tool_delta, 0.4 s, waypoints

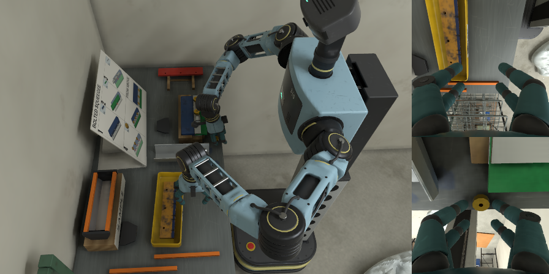R 70 1102 838, 26 97 2, -5 0 100, 35, tips 19 -26 131, 19 26 131, -19 26 131, -19 -26 131. L -31 950 486, 0 100 0, 100 0 5, 54, tips 19 35 131, 19 -35 131, -19 -35 130, -19 34 131. Base. Camera 1125, 1 80 61, 100 -1 0

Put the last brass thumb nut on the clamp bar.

R501500502499501500488t500508500i500494499m500493500r500508500 L500500500500500500500t500500500i500501500m500500500r500500500 B500500500
